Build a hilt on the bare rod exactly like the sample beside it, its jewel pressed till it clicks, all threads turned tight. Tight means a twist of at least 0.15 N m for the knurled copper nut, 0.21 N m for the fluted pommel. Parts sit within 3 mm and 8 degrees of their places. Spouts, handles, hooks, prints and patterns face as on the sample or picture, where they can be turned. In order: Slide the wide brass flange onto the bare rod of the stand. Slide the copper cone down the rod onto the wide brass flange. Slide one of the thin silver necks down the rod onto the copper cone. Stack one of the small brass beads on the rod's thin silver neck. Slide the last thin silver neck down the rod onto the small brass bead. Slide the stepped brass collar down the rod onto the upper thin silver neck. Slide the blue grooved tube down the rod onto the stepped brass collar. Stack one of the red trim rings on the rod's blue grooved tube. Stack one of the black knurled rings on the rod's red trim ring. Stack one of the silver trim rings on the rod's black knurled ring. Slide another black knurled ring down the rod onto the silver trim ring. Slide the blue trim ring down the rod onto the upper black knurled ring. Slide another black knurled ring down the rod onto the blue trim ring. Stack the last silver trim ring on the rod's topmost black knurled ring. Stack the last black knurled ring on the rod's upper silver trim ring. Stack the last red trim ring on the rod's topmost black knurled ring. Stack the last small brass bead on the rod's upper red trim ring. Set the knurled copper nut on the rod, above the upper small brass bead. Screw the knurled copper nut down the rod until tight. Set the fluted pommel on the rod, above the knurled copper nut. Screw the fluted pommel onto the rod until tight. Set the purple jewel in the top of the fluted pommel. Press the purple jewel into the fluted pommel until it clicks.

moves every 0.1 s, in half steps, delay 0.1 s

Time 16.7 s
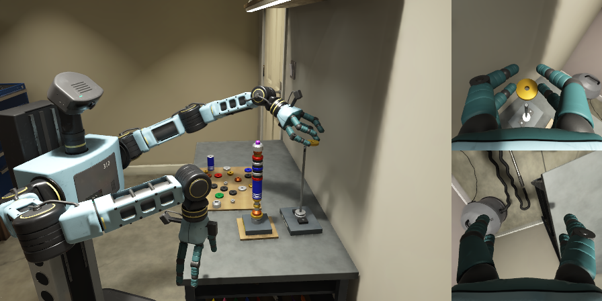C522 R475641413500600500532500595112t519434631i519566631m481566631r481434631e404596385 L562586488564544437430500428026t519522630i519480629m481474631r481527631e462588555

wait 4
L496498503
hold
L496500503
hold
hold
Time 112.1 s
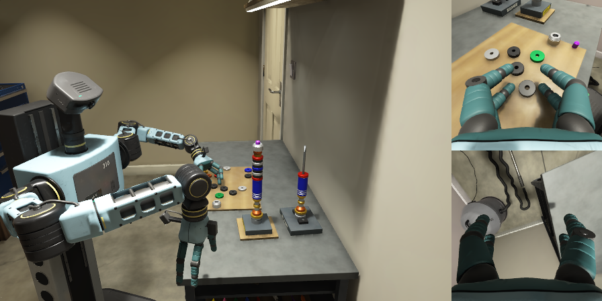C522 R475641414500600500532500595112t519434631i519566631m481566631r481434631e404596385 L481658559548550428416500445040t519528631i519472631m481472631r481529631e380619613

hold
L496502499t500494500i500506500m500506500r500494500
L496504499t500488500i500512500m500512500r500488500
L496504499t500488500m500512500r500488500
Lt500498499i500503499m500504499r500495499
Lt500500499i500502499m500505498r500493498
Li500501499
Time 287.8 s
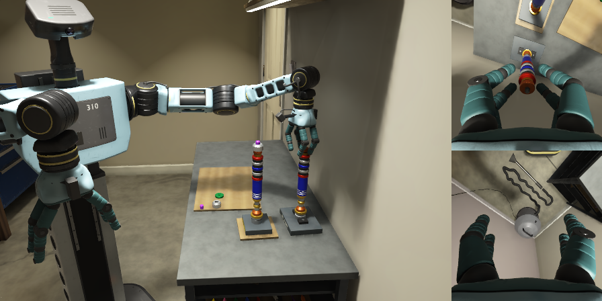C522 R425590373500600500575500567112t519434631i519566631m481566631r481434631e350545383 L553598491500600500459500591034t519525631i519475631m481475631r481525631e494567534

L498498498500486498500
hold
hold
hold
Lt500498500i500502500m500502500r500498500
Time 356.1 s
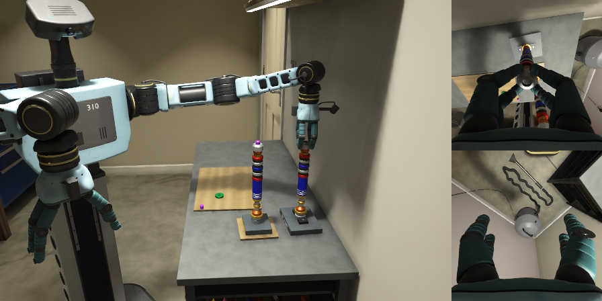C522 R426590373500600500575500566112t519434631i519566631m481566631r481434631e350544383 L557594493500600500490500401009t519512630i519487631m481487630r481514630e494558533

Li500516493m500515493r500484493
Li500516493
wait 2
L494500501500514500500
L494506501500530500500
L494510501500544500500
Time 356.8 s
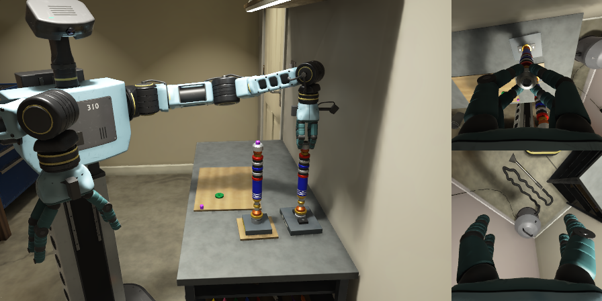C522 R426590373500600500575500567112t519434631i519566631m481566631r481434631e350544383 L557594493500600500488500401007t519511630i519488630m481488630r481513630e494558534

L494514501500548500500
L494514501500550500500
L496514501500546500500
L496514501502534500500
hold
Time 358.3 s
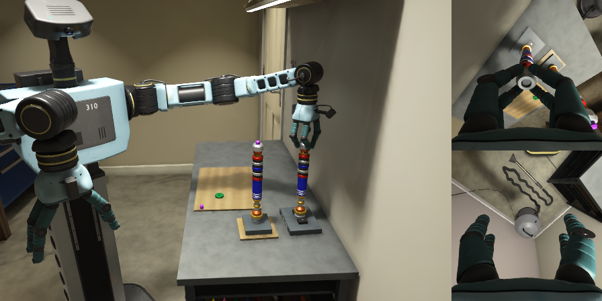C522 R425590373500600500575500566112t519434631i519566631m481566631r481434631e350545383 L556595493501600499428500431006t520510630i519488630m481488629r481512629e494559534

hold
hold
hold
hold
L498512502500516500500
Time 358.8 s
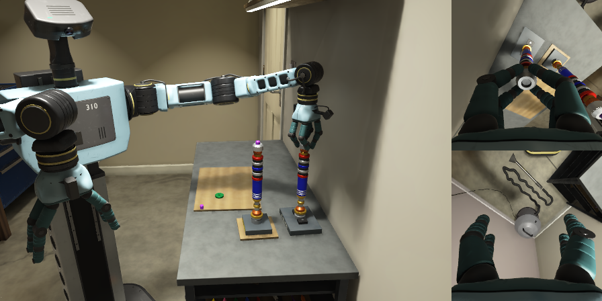C522 R425590373500600500575500567112t519434631i519566631m481566631r481434631e350545383 L556595493501600500419500442006t520510629i519488630m481488629r481512629e494559534

L498512502500532500500
L498512500500544500500
L498512500502546502500i500517492
L498512500502534502500
hold
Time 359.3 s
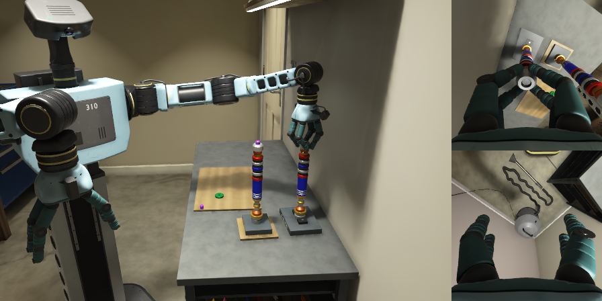C522 R425589373500600500575500567112t519434631i519566631m481566631r481434631e350545383 L556595493501600499409500459006t520509629i519487630m481488629r481512629e494559534

hold
hold
hold
L498512500500518500500
L498512500500532500500
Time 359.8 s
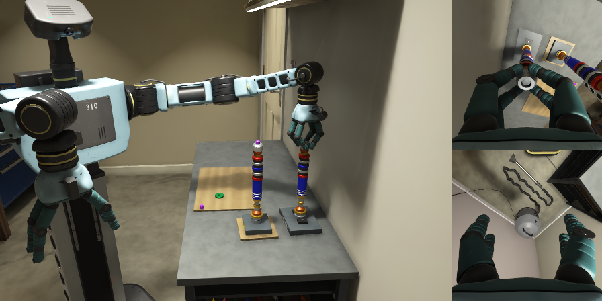C522 R425589373500600500575500566112t519434631i519566631m481566631r481434631e350545383 L556595493501600499406500466006t520509629i519487630m481488629r481512629e494559534

L498512500502544500500
L498512500502546500500
L498512500502534502500
hold
hold
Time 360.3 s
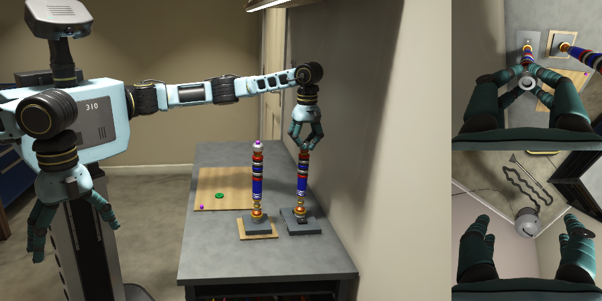C522 R425589373500600500575500566112t519434631i519566631m481566631r481434631e350545383 L556595493501600499400501490005t521508629i519487630m481492628r481512629e494559534

hold
L498510500500504500500
hold
hold
hold
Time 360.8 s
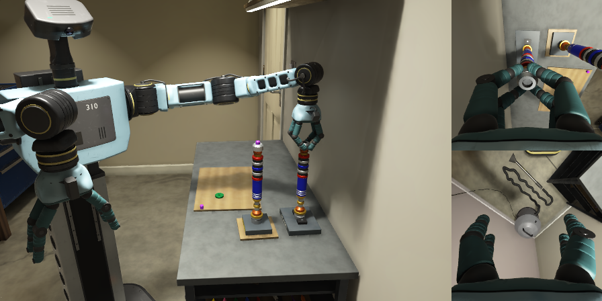C522 R425589373500600500575500566112t519434631i519566631m481566631r481434631e350545383 L556595493501600499400501493005t521508629i519487630m481492628r481512629e494559534

L498504500502500500500t499496498i500515494m500507497r500489495
L498500500502496502500t499504501i500505498m500498501r500498499
L498494500502494502500t499512502i500493500m500488503r500508501
L496490501502494500500t498515502i500489501m500484503r500511502
Lt498516502i500489501m500482503r500511501
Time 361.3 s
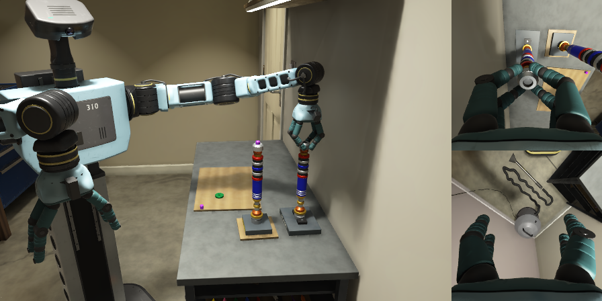C522 R426590373500600500575500566112t519434631i519566631m481566631r481434631e350545383 L557595493500600499400500490012t522513629i519484630m481489629r481516630e494558534

Lt497512501i500493501r500510501
Lt498503500i500497500m500496500r500504500
Lt499499500r500500501
Lt500497500m500501500r500498500
L498498500
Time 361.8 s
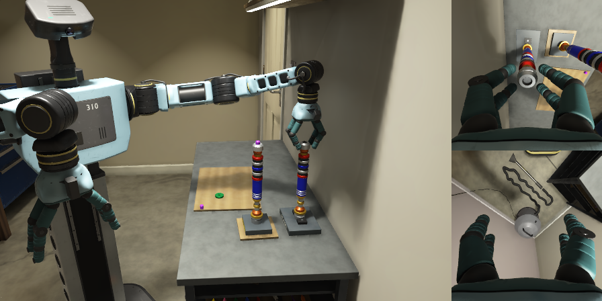C522 R425589373500600500575500566112t519434631i519566631m481566631r481434631e350544383 L556594493501600500401501489033t518525631i519476631m481475631r481525631e494558534

Li500501500
hold
L496494501
L496486501500500502500
L498474500
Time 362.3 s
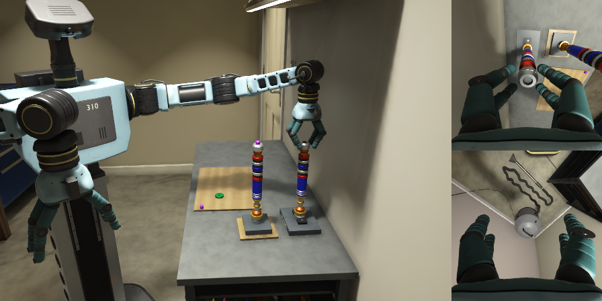C522 R425589373500600500575500567112t519434631i519566631m481566631r481434631e350544383 L557593493501600500401501489031t519524631i519476631m481476631r481524631e494558534

L498464500
L496460501
L496460501
L496468501
L496480501
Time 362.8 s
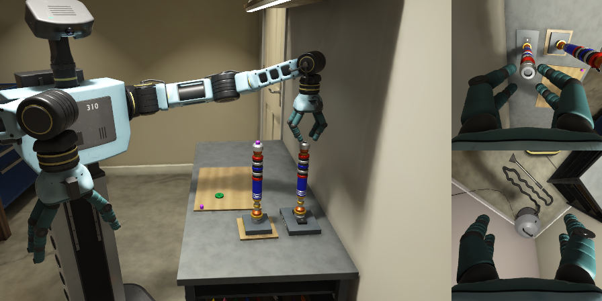C522 R425590373500600500575500566112t519434631i519566631m481566631r481434631e350544383 L557586493500600500401500489031t519524631i519477631m481476631r481524631e494555531

hold
hold
hold
L482494503498500498500
L465492508494500499500
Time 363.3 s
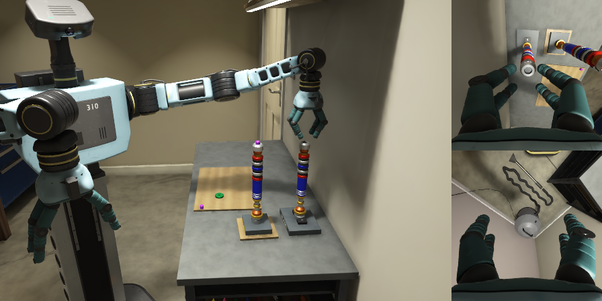C522 R425590373500600500575500566112t519434631i519566631m481566631r481434631e350544383 L557585493500600500401500489031t519524631i519477631m481476631r481524631e494554530

L434494519490502500500
L406502531486504500500e475524624
L395520553482504501500
L396542572478506502500
L411562585478506504500
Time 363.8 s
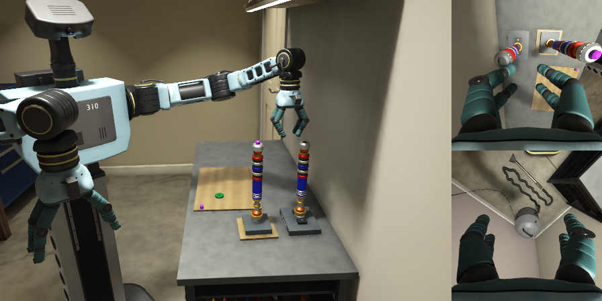C522 R425590373500600500575500566112t519434631i519566631m481566631r481434631e350544383 L542586499502600491400501491031t519524631i519477631m481476631r481524631e490558550

L423576589478506504500
L427586585478506504500
L421590576476506502500
L412592559476506502500e395498590
L403594540476506502500e398500573
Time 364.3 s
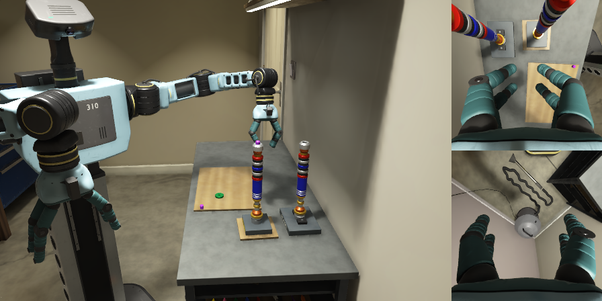C522 R425590373500600500575500566112t519434631i519566631m481566631r481434631e350544383 L526603515501597476400500496031t519524631i519477631m481476631r481524631e472560578

L398594519476506502500e406502558
L393592505478506502500e412502547
L392590495478504502500e419504537
L389588492478504502500e426504528
L389588490478506500500e429502524
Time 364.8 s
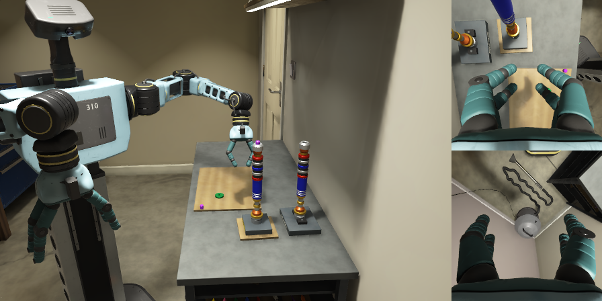C522 R425589373500600500575500566112t519434631i519566631m481566631r481434631e350545383 L506622518499592461400499500031t519524631i519477631m481476631r481524631e452560590

L389588490478506500500e434502519
L391588491480506499500e443504513
L391588491480506501500e451510510
L395586491480506501500e470500505
L401580490480506501500e496484501
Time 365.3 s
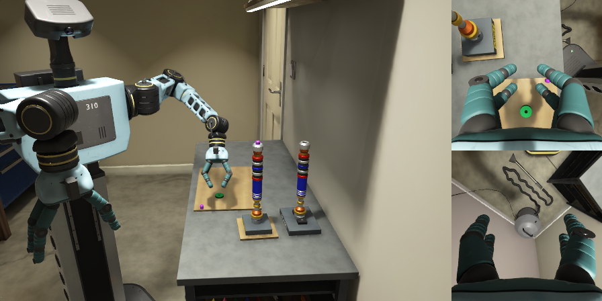C522 R425590373500600500575500566112t519434631i519566631m481566631r481434631e350544383 L483641515498585447400500504031t519524631i519477631m481476631r481524631e438561594

L420564493484504501500e515480495
L441546497490502500500
L465526500
L482512501
hold
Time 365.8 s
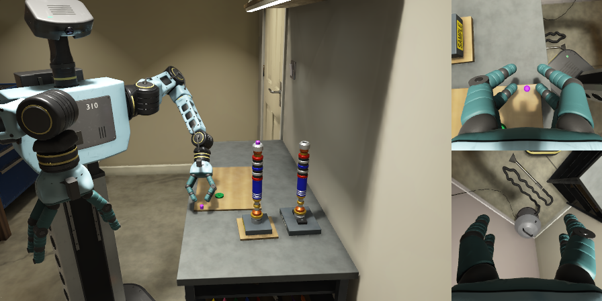C522 R425590373500600500575500566112t519434631i519566631m481566631r481434631e350544383 L470652514497580440400501506031t519524631i519477631m481476631r481524631e438558594

hold
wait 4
L500500502
hold
hold
L500498500
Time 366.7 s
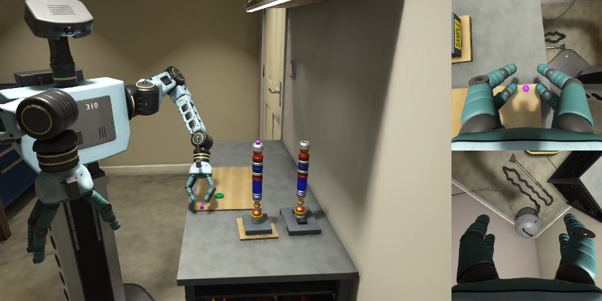C522 R425590373500600500575500566112t519434631i519566631m481566631r481434631e350544383 L470653514497580440400500506031t519524631i519477631m481476631r481524631e438558594

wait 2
L499510504t500495500i500504500m500505500r500495500
L499522506
L499528506500502500500t500499500i500501500m500501500r500499500
L499526504t500496499i500506499m500506499r500494499
L498518502t500499500i500499500m500501500r500499500
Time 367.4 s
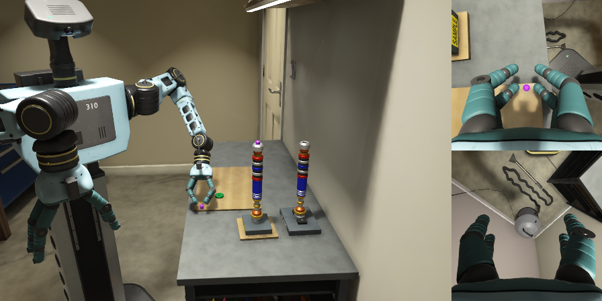C522 R425590373500600500575500566112t519434631i519566631m481566631r481434631e350544383 L470655515496580440400500507024t519520631i519480631m481479631r481520631e439560594

L498508502500500500500t500495499i500506498m500507498r500493498
L498502500t500501501i500499501m500499501r500501501
Lm500499501r500502501
Li500498501r500503501
Lt500501500m500499500
L498500500t500494500i500505500m500505500r500495500
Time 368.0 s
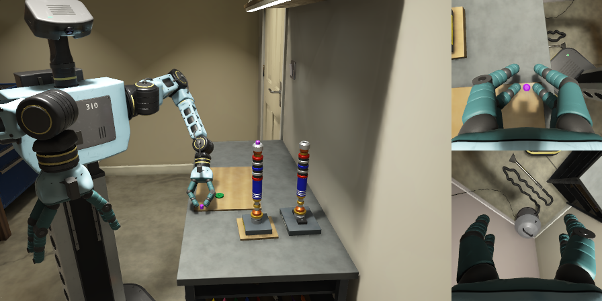C522 R425590373500600500575500566112t519434631i519566631m481566631r481434631e350544383 L470658515496580440400500507022t519519631i519481631m481481631r481519631e441561594

L498502500
L498504502t500494500i500505500m500505500r500495500
Lt500494500i500505500m500505500r500495500
Lt500494500i500505500m500505500r500495500
Lt500494500i500505500m500501500r500499500
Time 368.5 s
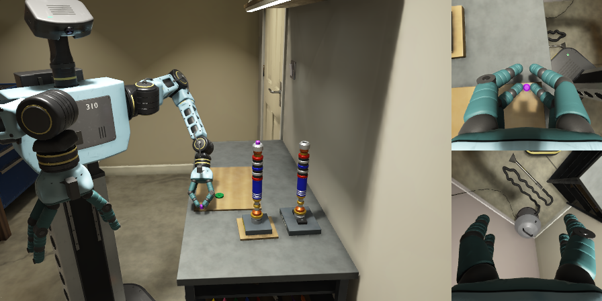C522 R425590373500600500575500566112t519434631i519566631m481566631r481434631e350544383 L470658515496580440400500507007t519511631i519487631m481486632r481514632e441561594

Lt500495499i500505500m500500499r500500499
Lt500496500i500505500m500500499r500500499
L498498500t500498500i500505500
L498484500t500498498i500504498m500506498r500494498
L502466500t500497498i500504497m500507498r500493498
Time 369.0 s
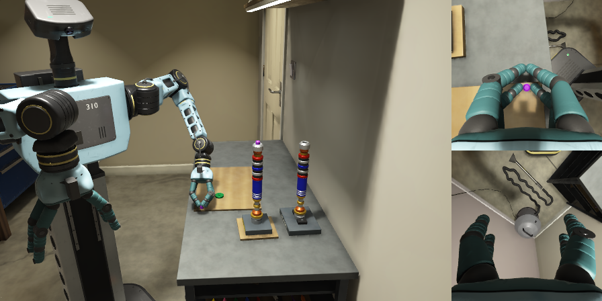C522 R425590373500600500575500566112t519434631i519566631m481566631r481434631e350544383 L470658515496580440400500507000t519506632i519492632m481486631r481514631e441561594

L520440501500498500500t500496498i500505497m500507498r500493498
L543420501500496500500
L567410501500494500500e476488504
L585406502500494500500
L596406503500492500500
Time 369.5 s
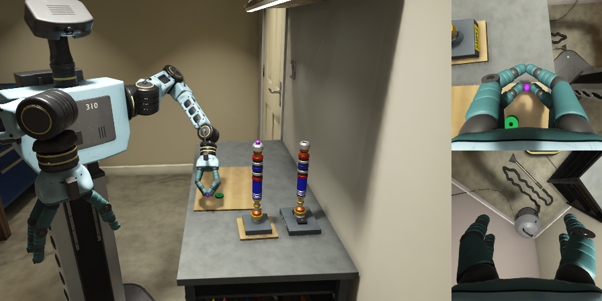C522 R425590373500600500575500566112t519434631i519566631m481566631r481434631e350544383 L478644515497580440400500505000t519505631i519492631m481487631r481513631e437557594

L602408502498492500500
L602408502498492498500
L602408502498492498500t500497499i500504498
L602406502498492498500
L602406502500492500500e554512485
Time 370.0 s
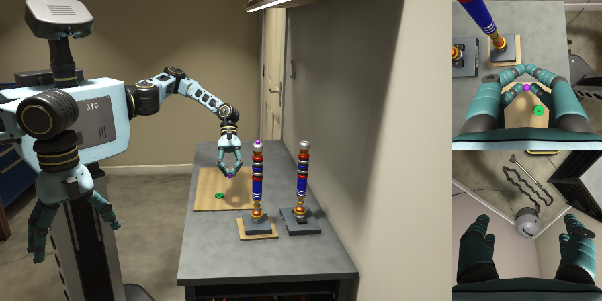C522 R425590373500600500575500567112t519434631i519566631m481566631r481434631e350545383 L499626516500580440400500499000t519505631i519492631m481487631r481513631e440558594

L603406498500492500500
L600404494500492498500t500498499
L596404480498492498500
L588404466498492498500
L578406447500490498500
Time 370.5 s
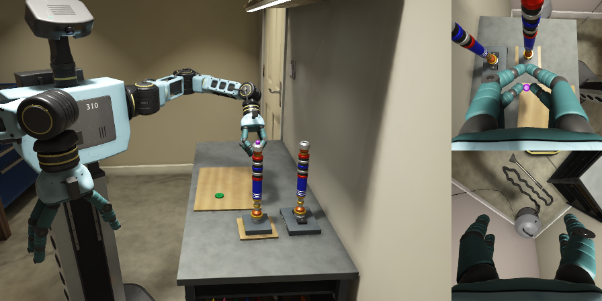C522 R425590373500600500575500567112t519434631i519566631m481566631r481434631e350544383 L521606515503580440400499494000t519505631i519492631m481487631r481513631e453559590

L570408430500490498500
L562412417500490498500i500504499
L556416408500492498500
L564428407500492498500
L577442413500492498500i500504498
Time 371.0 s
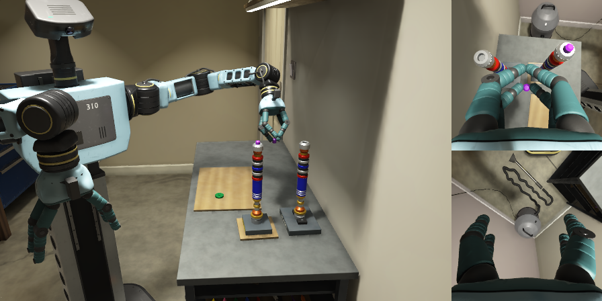C522 R425590373500600500575500566112t519434631i519566631m481566631r481434631e350544383 L536588499507580441401500488000t519505631i519492631m481487631r481513631e470559579

L593464424498490498500
L600484439
L584496458500492498500i500503498
L562500472t500498499
L534500484
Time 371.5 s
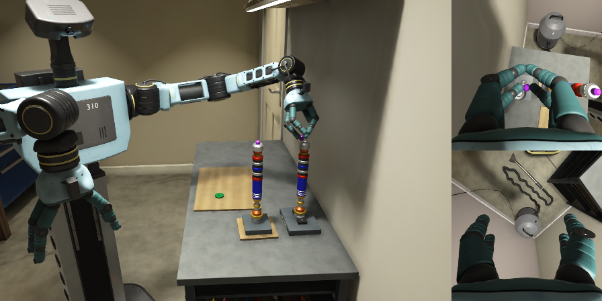C522 R426590373500600500575500567112t519434631i519566631m481566631r481434631e350544383 L555582486509580441401499483000t519505631i519492630m481487631r481513631e486561559

hold
hold
hold
L498500500
hold
L497500507
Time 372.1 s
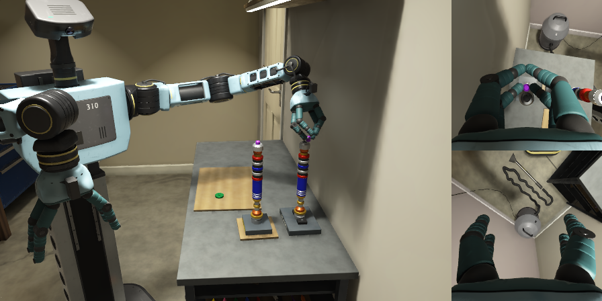C522 R425590373500600500575500566112t519434631i519566631m481566631r481434631e350544383 L558583484511580441402500482000t519505631i519492630m481487631r481513631e489561554

L493500519
L492502528
L491504532
L492506528
L493508517
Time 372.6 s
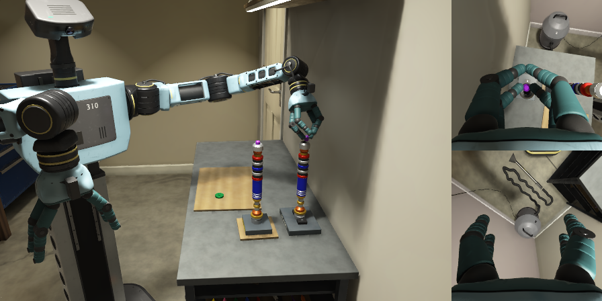C522 R425590373500600500575500566112t519434631i519566631m481566631r481434631e350544383 L557583488511580441402500482000t519505631i519492630m481487631r481513631e487561557

L495508509
hold
hold
hold
hold
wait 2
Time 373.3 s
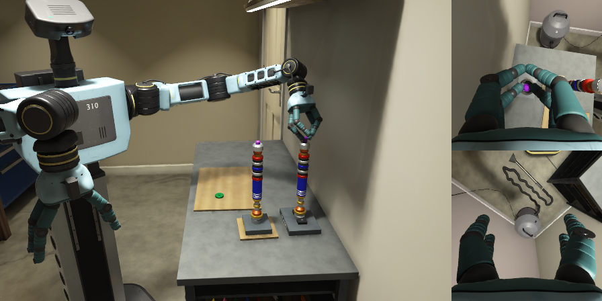C522 R425590373500600500575500567112t519434631i519566631m481566631r481434631e350544383 L557585490511580441402500482000t519505631i519492630m481487631r481513631e486561559

L494496499
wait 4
L498500500
L498502500
L498504498
L496506499
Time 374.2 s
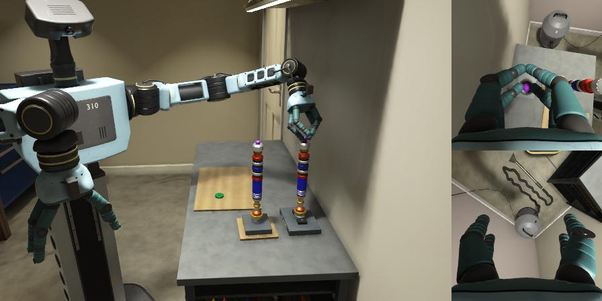C522 R425590373500600500575500566112t519434631i519566631m481566631r481434631e350544383 L557585490511580441402500482000t519505631i519492630m481487631r481513631e486561559

L496506501
L496504501
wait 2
Lt500499499
Lt500503500i500500499m500504499r500497499
Lt500510501i500493501m500498500r500502500
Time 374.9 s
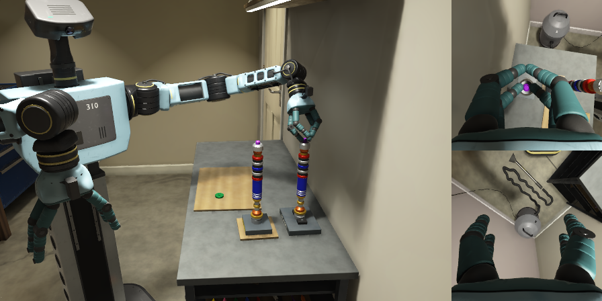C522 R425590373500600500575500566112t519434631i519566631m481566631r481434631e350544383 L557586490511580441402500482000t519505631i519492630m481487631r481513631e486561559

Lt500514501i500488501m500494500r500506500
Lt500512500m500494500r500506500
Lm500495500r500505500
Lt500502500m500498500r500502500
Li500499500
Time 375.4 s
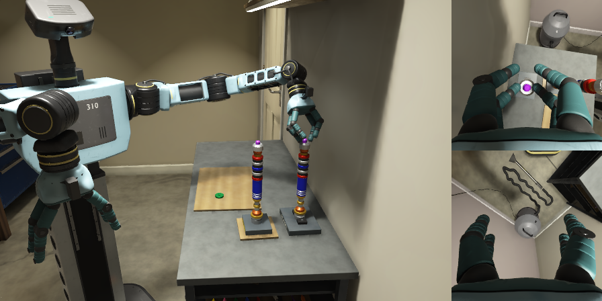C522 R426590373500600500575500567112t519434631i519566631m481566631r481434631e350544383 L557586490511580441402500482022t519519631i519481631m481481631r481518631e486561559

L496498501
Lt500499500i500501500
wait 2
L496496501510500500500t500512500i500489500m500488500r500512500
L496494501525502502500i500488500
L496492501544502507500
L496494503558502509500e534476411
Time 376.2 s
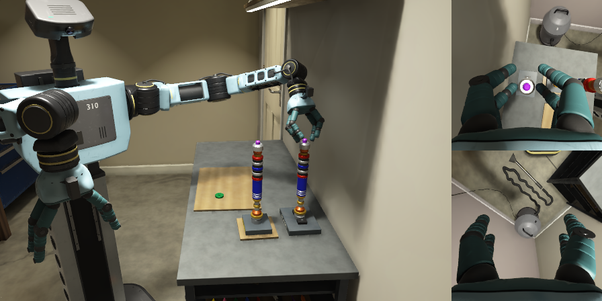C522 R425589373500600500575500566112t519434631i519566631m481566631r481434631e350544383 L557586490510583445402500483038t519528631i519474631m481473632r481526631e487561558

L497494505569502511500
L497494507573502511500
L495494507564502508500
L493496507552502506500
L493496505531502503500
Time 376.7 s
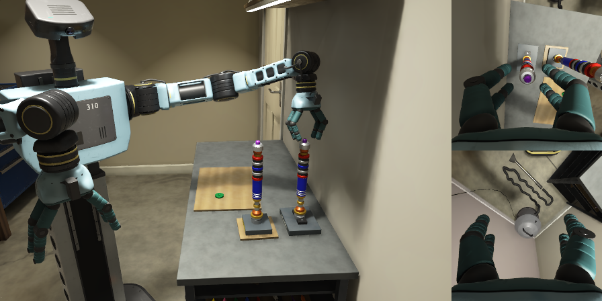C522 R425590373500600500575500566112t519434631i519566631m481566631r481434631e350544383 L557586492502599486401500485046t519531631i519469631m481469631r481531631e493556538

L494498503516500501500
L496498503506500501500
hold
hold
hold
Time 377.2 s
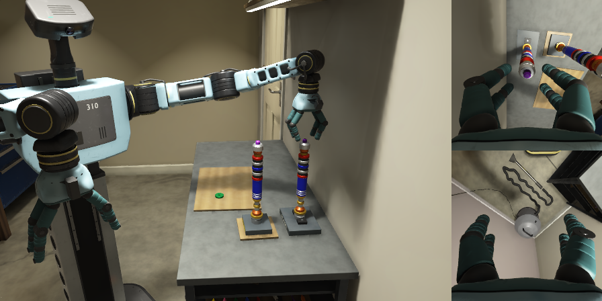C522 R425589373500600500575500566112t519434631i519566631m481566631r481434631e350544383 L556586493500600500401500485046t519531631i519469631m481469631r481531631e494554532

L496516499
L494536499
L494570501
L496596501
L496602501500500500500
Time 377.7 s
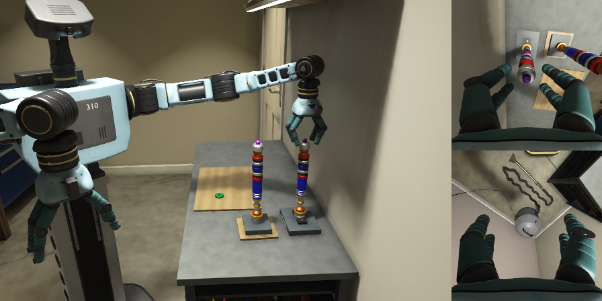C522 R425590373500600500575500566112t519434631i519566631m481566631r481434631e350544383 L556592493500600500401500485046t519531631i519469631m481469631r481531631e494556534

L496590501
L496564501
L496540501
L496526501
L496520501
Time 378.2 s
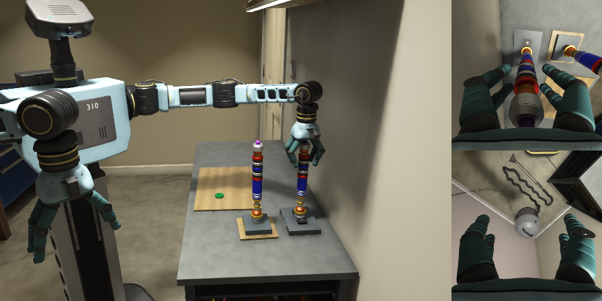C522 R425590373500600500575500566112t519434631i519566631m481566631r481434631e350544383 L556609493500600500401500485046t519531631i519469631m481469631r481531631e494562537

L496520501
L498526500
L500530502
L500536502
hold
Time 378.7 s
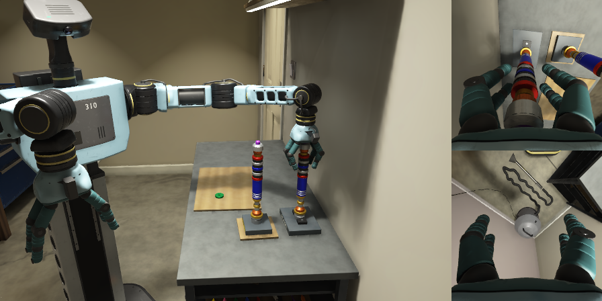C522 R425589373500600500575500566112t519434631i519566631m481566631r481434631e350544383 L556611492500600499401500485046t519531631i519469631m481469631r481531631e494563537

hold
hold
hold
L503516504t500489500i500511500m500510500r500490500
L503494504t500496499i500505499m500506499r500494499
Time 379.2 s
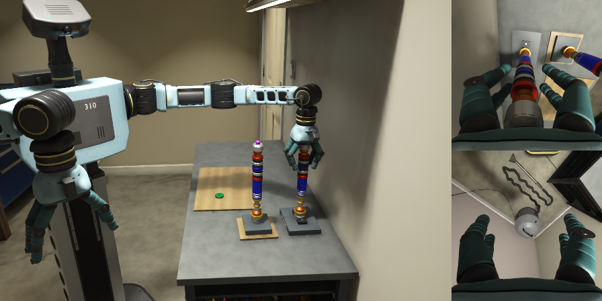C522 R424590373500600500575500566112t519434631i519566631m481566631r481434631e350544383 L555611492499600499401499485046t519531631i519469631m481469631r481531631e494563536

L503456504t500496500i500504500m500504500r500496500
L500412502t500498500i500502500m500502500r500498500
L496376501t500495499i500505499m500506499r500495499
L493368495t500496500i500504500m500504500r500496500
L495406481t500498499i500504499m500504499r500496499
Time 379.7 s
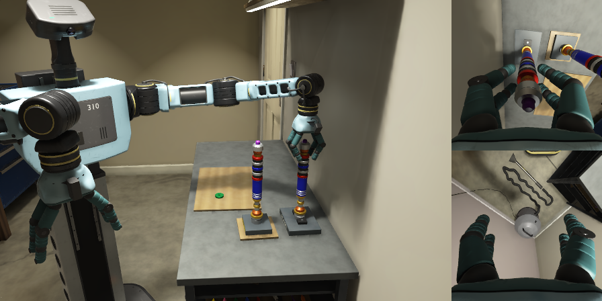C522 R426590373500600500575500567112t519434631i519566631m481566631r481434631e350544383 L557600493500600500401500486031t519523631i519476631m481476631r481524631e494559535

L499452468t500498500i500504499m500504499r500496499
L501486471t500499500i500501500m500502500r500498500
Lt500498500i500503500m500504500r500497500
Lt500501501i500498501m500499501r500502501
Lt500501501i500499501r500502501
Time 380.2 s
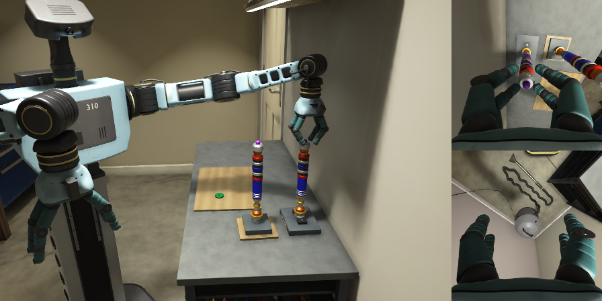C522 R426590373500600500575500566112t519434631i519566631m481566631r481434631e350544383 L557589488500600500401500485023t519520631i519480630m481481630r481519630e494554528

hold
Lm500498500
L498502498t500494500i500505500m500505500r500495500
L498504498
Lt500494500i500505500r500495500
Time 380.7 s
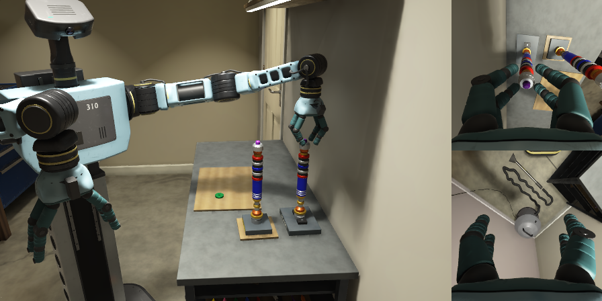C522 R425590373500600500575500566112t519434631i519566631m481566631r481434631e350544383 L557589488500600500401500485023t519520631i519480631m481481631r481520631e494554527

L496502501t500494500i500505500m500505500r500495500
Lt500494500i500505500m500505500r500495500
Lt500494500i500505500m500505500r500495500
L496498501t500494500i500505500m500500499r500499500
Lt500494499i500505500m500500499
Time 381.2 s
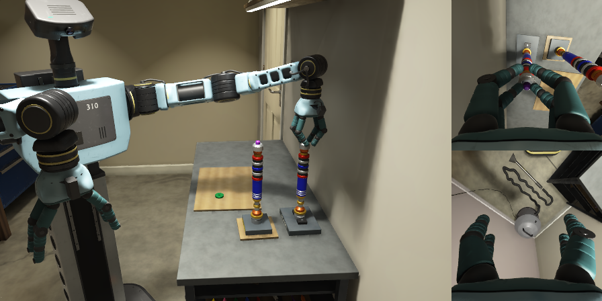C522 R425589373500600500575500566112t519434631i519566631m481566631r481434631e350544383 L557589488500600500401500485006t519510632i519488631m481487632r481514632e494554527

Li500505500
Lt500498500i500505500
Lt500498499i500503498m500504499r500495498
hold
Lt500497498i500503498m500504499r500494498
Lt500497499m500504499
L496496503
